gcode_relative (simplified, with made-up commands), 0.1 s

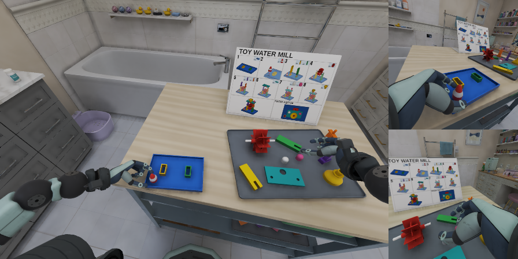R 484 -269 152, 47 57 -67, 77 -64 -1, 27, tips 12 12 104, 13 67 106, 6 36 62, -9 34 55. L 330 218 42, -2 -84 -54, -100 3 0, 21, tips 12 -16 104, 13 -63 105, 5 -36 62, -9 -34 55. Base. Head 12 48. Camera 129 16 549, 65 14 -74, 21 -98 0

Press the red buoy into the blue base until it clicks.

T1 G91 G1 X0.0 Y0.0 Z0.0 A0.0 B0.0 C0.0 S27.1
T2 G91 G1 X1.4 Y-1.0 Z-0.4 A1.0 B0.0 C-0.9 S21.1
